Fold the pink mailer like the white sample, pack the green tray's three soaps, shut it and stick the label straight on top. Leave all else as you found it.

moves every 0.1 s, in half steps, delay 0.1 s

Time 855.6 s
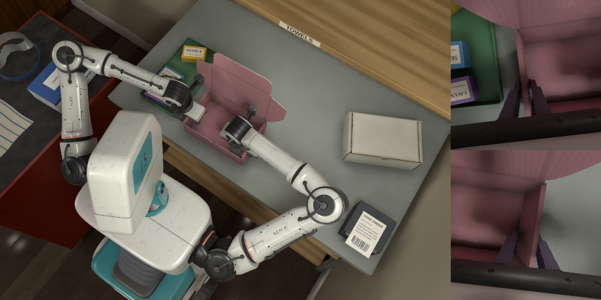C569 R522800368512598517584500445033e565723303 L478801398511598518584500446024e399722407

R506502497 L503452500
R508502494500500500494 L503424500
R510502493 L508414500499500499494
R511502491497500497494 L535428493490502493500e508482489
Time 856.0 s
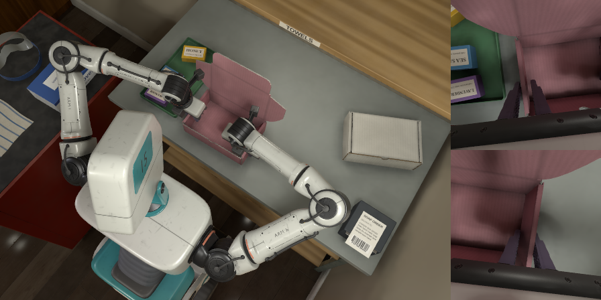C569 R523800368510598518584502446026e567724301 L478789398511598517584500446024e398718405

R511502491 L564450484482502487500e525494497
R508502497499500499494 L586474478476504482494e540512508
R504502499 L596490477474504480500e545524514
R503502500497500497494 L599496477473504479496e548528514
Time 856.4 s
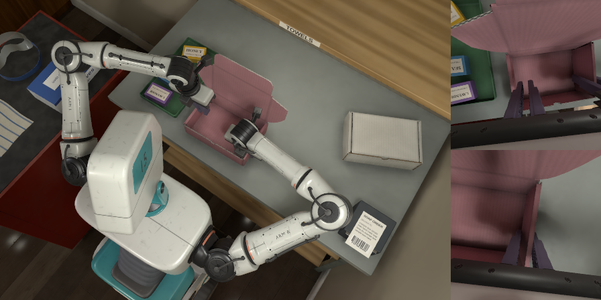C569 R524800367510598518584502446021e568724299 L493780394522598503582483446012e406719406

L599496477473504479500e548532514
R500504500500500497494 L599496474473504479497e551534511
L599500468474502480500
R500502500499500499494 L596508463479502482500
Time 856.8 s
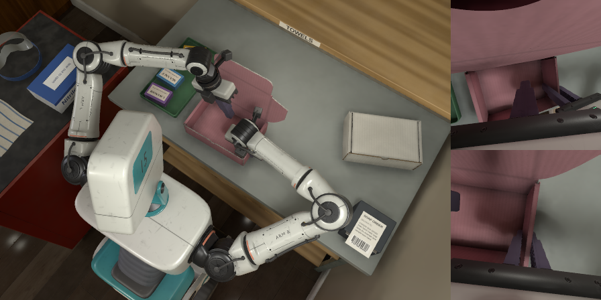C569 R525800367510598518584501446016e567724299 L514779389535592483577461449000e418727408

L588514460484502485500
R499502501499500499496 L569512464489500489500
L549512473491500492500e531512494
R499502501500500500497 L525516486
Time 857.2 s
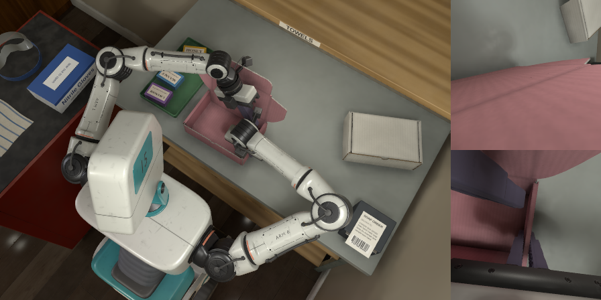C569 R525800366511598517584500446011e567724300 L532781381543586472572449454000e429732407

L507520499
R500502500500500500497 L500518500
L499516501
hold
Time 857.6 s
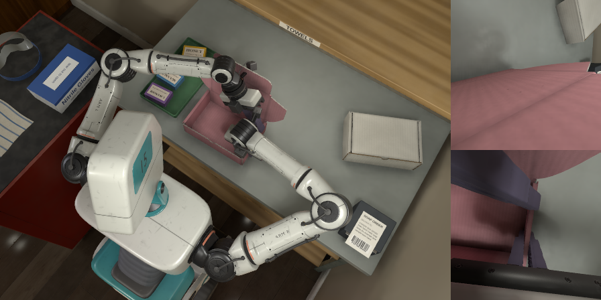C569 R524800367511598517584500446009e567724300 L534784380545584471571446454000e429733408

hold
R500508500 L499530501
R500512500 L499542501
R500516500 L497548503
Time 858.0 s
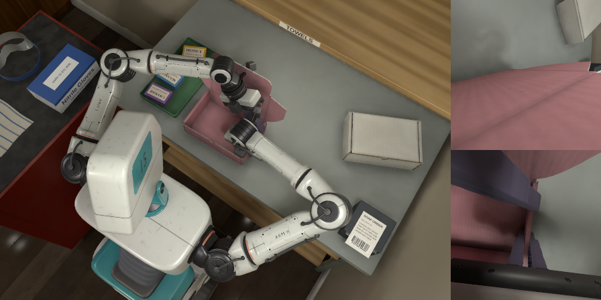C569 R524800367511598517584500446009e567724300 L534784380547584471570445455000e428734408

R499518501500500500504 L497550503
R500518500 L497550503
L499550501
hold
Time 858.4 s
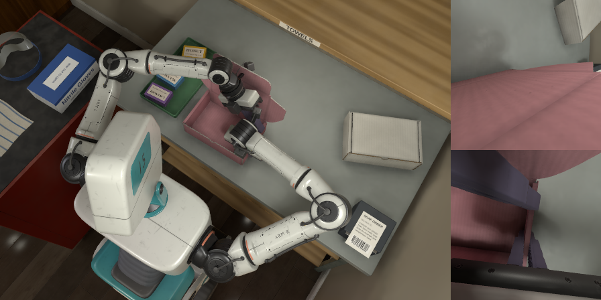C569 R524801367511598518584500445009e567725300 L534785380548583470569444455000e427735409

hold
hold
hold
R500506500500500500515 L499532501
R500498500 L499516501
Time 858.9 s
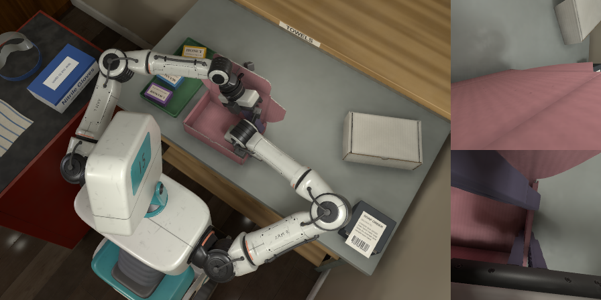C569 R524801366511598517584500446024e567725300 L534785380547583470570444455000e428735409

L500500500
R501492501e494488497 L496488501
R501472501 L476478510
R500446500 L451472524501500501540e453482510
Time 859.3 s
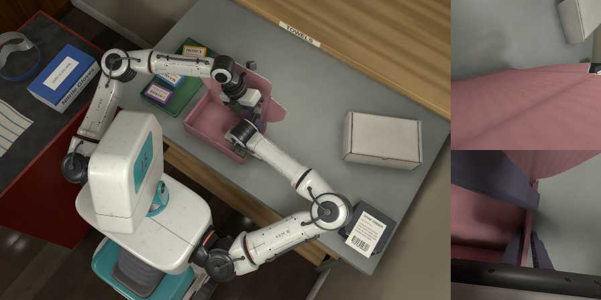C569 R525799366511598517584500446024e567723299 L532782380545585471571447454000e427733408

R500422500 L425472536503500503540e431480513
R506408500500500503494 L408474544506498506540e419482513
R525412494503498511500 L398482549510496510540e418484509
R548424488506496520500 L398492551513494513540e421484503
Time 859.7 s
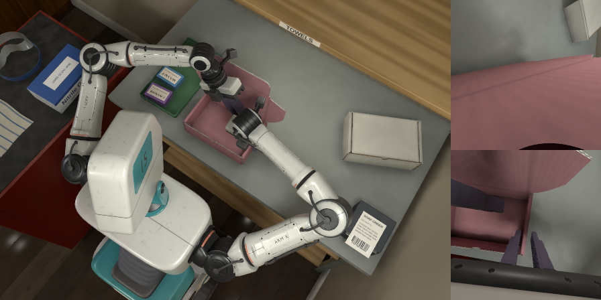C569 R527780366507598519584504446019e566719293 L513777390542587476574451453038e410729410

R568436491507496527494 L400498553514494514540e425488499
R578446501509496528500 L398498557516494515536e429492497
R579454517507496527496 L400500564513492516500e435496495
R576462528506496523500 L404502568513492516500e439500493
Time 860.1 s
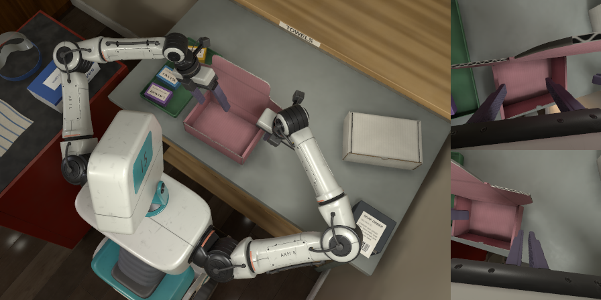C569 R543767366486596524583525450007e573727282 L491776402535593487581464453093e394727410

R562472531506496517497 L408506573511490514500e445504493
R547480524506498511500 L413506577510490516500e450506493
R524488513 L417508581510488516500e460508495
L427510588511486514500e470508496
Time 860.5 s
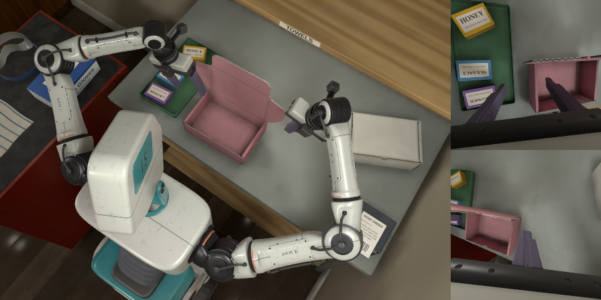C569 R553762371476593527581535452000e573729284 L472777418525597497587476457093e382729408

L450514599514482514500e494502500
L476516609518478515500e524496504
L510518609518476515500e557490508
L537520604518474513500e579490511
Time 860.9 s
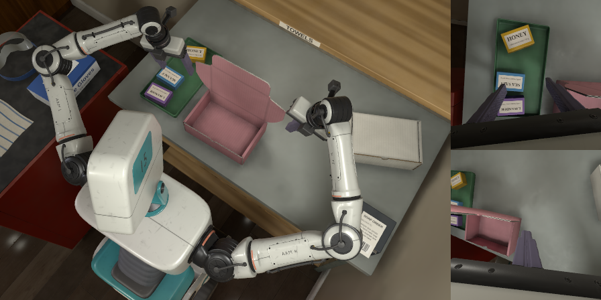C569 R553762371477593527581534452000e573729284 L465780440514598510595490470093e386729409

L551522602520474511500e593492508
L554526593520476508500e593500505
L540534568516484507500
L521540541510492501500
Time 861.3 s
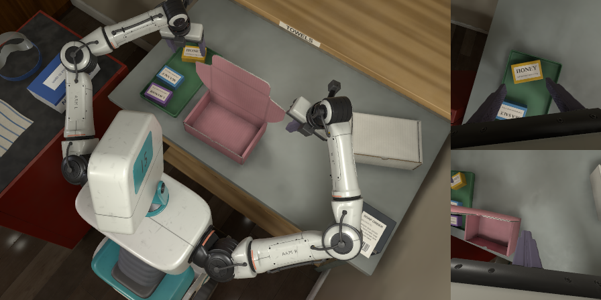C569 R553762372477593527581534452000e573729284 L474786459504597523599500485093e405729411

L511528520
hold
hold
L501500499501500501500
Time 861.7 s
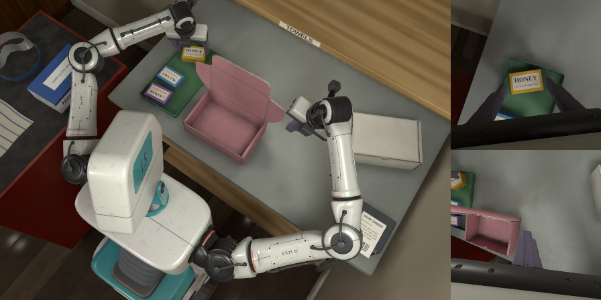C569 R553762371477593527581534452000e573729284 L476790462504597525599499486093e406731412

hold
L500500500500500500500
L500502500
L501512504
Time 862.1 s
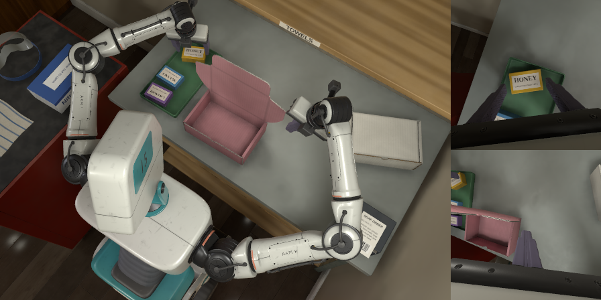C569 R553762372477593527581534452000e573729284 L476790462504597526599500486093e406731412

L503524511
L501532513
L501532510
L501518504
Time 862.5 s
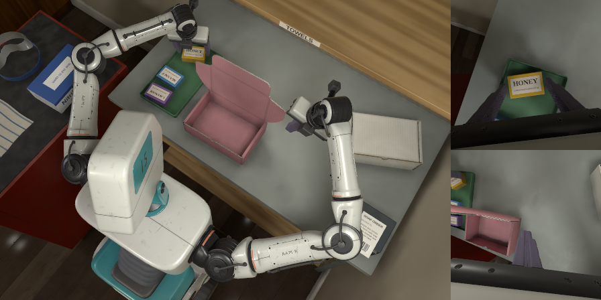C569 R553762372477593527581534452000e573729284 L476796464504597526599500486093e407734413

hold
L500500500
L500500500500500500489
hold
L500500500
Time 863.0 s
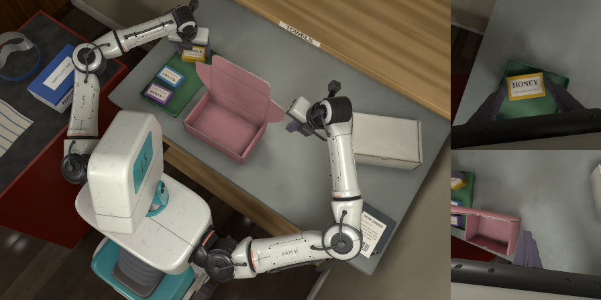C569 R553762372477593527581534452000e573729284 L476796464504597526599500486090e407734413

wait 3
L500500500500500500496
hold
L496498499
L494498497
hold
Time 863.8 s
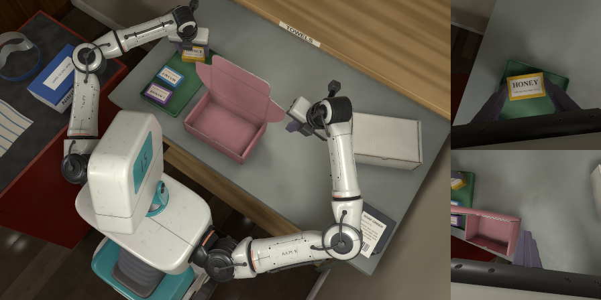C569 R553762372477593527581534452000e573729284 L476796464503597526599500486085e406734413

hold
L499470496
L494444489499502499500e494472489
R500500500 L480436458494506497500
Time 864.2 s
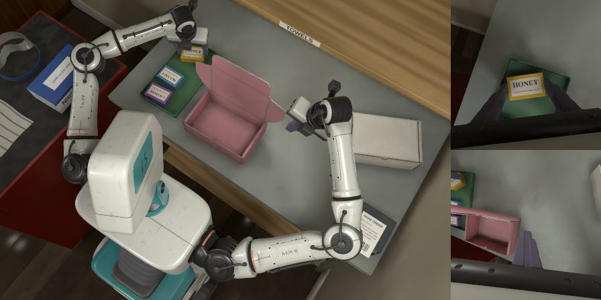C569 R553762372477593527581534452000e573729284 L475792463504597525599500486085e405731412

L462446428492512497500
L452456413489514497500
L450462405489516497500e424488486
L459466400489518497500e435488483
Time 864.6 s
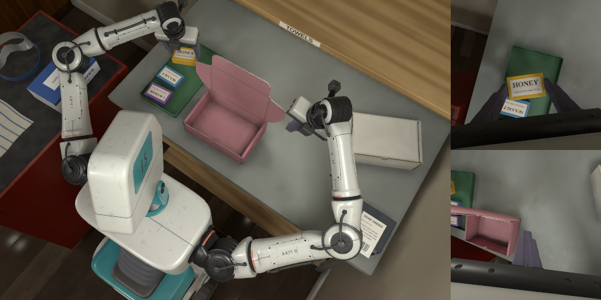C569 R553762372477593527581534452000e573729284 L467781448508598519597496478085e390727409

L471468395489518500500e453488485
L500472395493518504500e487482487
L529478399499520507500e521472490
L556484409504520507500e555466490
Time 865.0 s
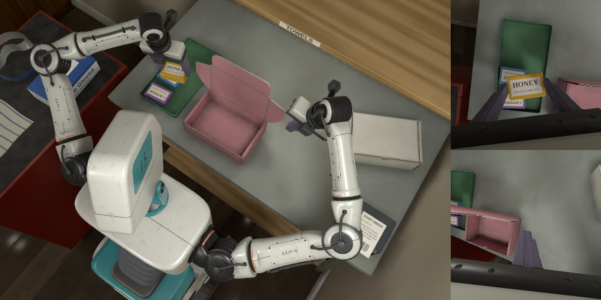C569 R553762372477593527581534452000e573729284 L464775426510599513593495465085e386723406

L573490420507518507500e576464488
L582496429509516506500e588466485
L589498436508516503500e590472483
L596506449508514497500e586484484
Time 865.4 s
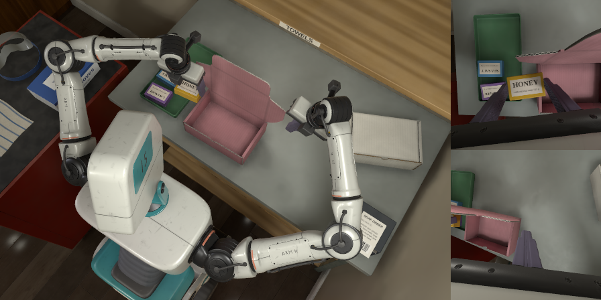C569 R553762372477593527581534452000e573729284 L480773409506598518588503453085e404716403

L599514460506512491500e575496487
L578522473503508489500e552504493
L551524486501506490500e530508498
L524516496
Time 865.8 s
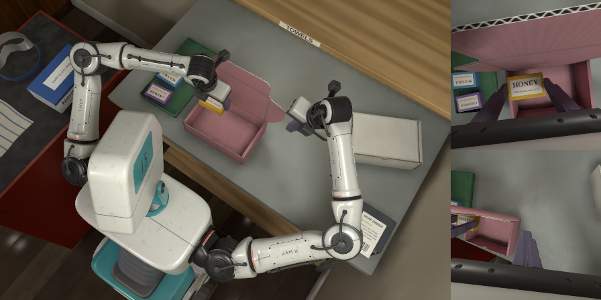C569 R553762372477593527581534452000e573729284 L499776401513597521584501446085e417716401

hold
L500500500
hold
L500502500
L499520501
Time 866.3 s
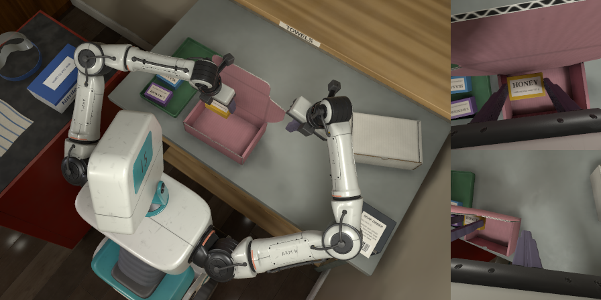C569 R553762372477593527581534452000e573729284 L501778401514597521584500445085e417716401

L500540503
L500554503
L500558500
L499558499
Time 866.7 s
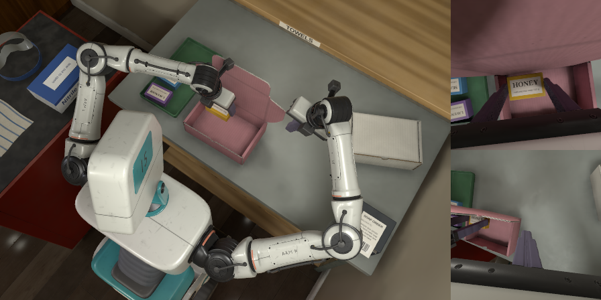C569 R553762372477593527581534452000e573729284 L501787401514597521584500445085e418720404

L500550500e504512507
L500530500
L500514500500500500510
L500504500501500499507
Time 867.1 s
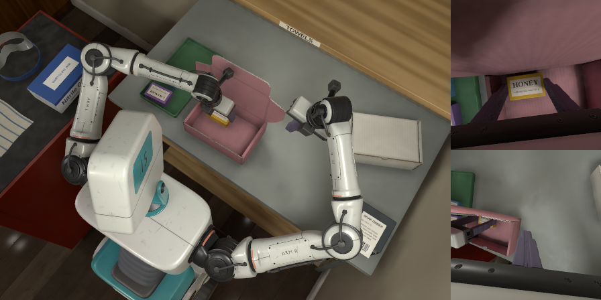C569 R553762372477593527581534452000e573729284 L501796401514597521584500445085e419722405

hold
L500498500500500500500
hold
hold
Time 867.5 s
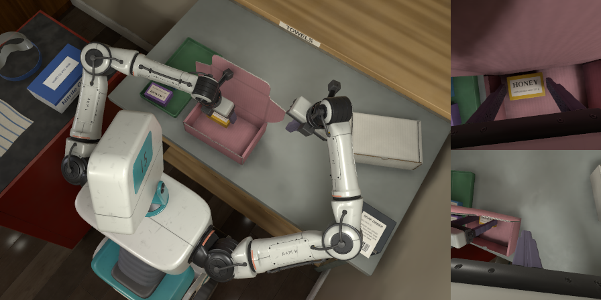C569 R553762372477593527581534452000e573729284 L501796401515597522584500445092e419722405

hold
hold
L500474500
L499446501500500500503
L493420501499500501500
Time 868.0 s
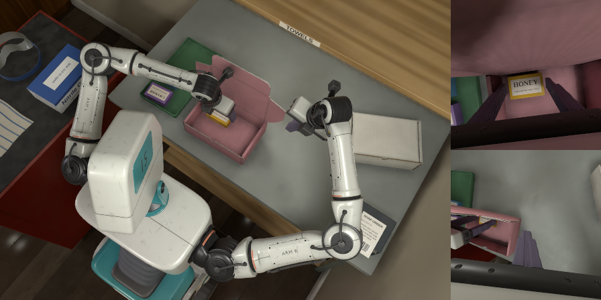C569 R553762372477593527581534452000e573729284 L501791401515597521584499445092e418720404

L483412506497500503500
L452432517493498507500e460480495
L420460530489496509500e438494506
L403482536489496509500e422510516
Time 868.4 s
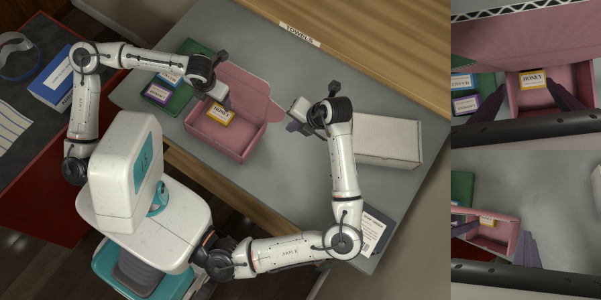C569 R553762372477593527581534452000e573729284 L491776405511598517584500446095e409717403

L400496536489496509500e419518516
L401502534489496509500e419520513
L401504534490496507500e421524509
L401506534490496507500e421526503
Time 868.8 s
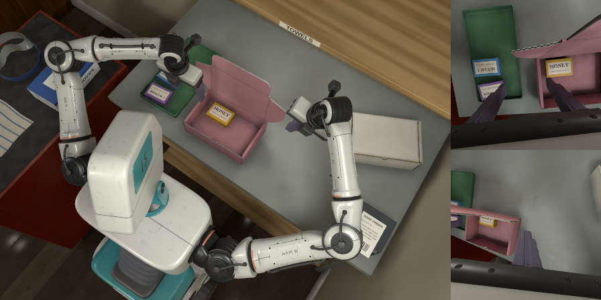C569 R553762372477593527581534452000e573729284 L469776412506599509586500449095e391722406

L401510534490496507500
L404520534490494507500
L414534530492494506500
L444544520493496504500
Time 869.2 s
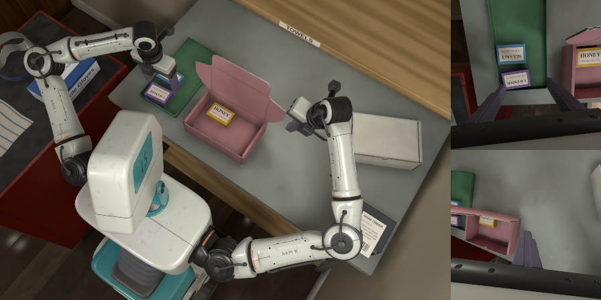C569 R553762372477593527581534452000e573729284 L447781420502600501588499452095e375730406

L473544510
L493528504500500503500
hold
hold
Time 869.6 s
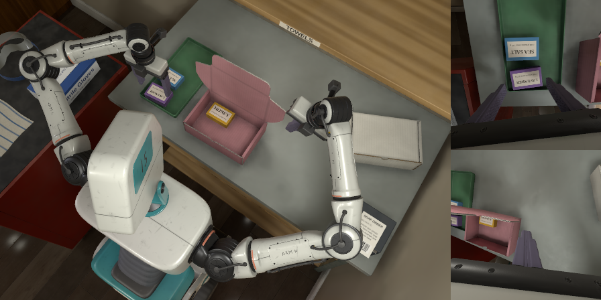C569 R553762372477593527581534452000e573729284 L445786420500600500588500452095e372733406

hold
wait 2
L501522501
L503542503e497510503
L501550501e497512503
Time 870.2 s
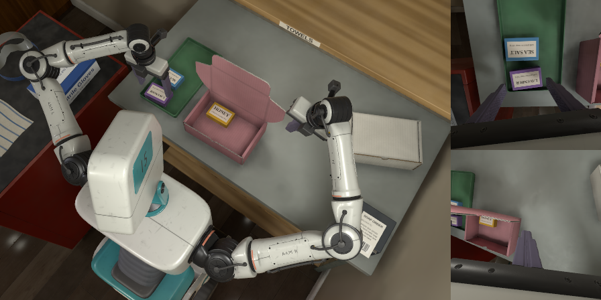C569 R553762372477593527581534452000e573729284 L445789421500600500588500453095e372735407

L501544499e494512503
L500526500
hold
hold
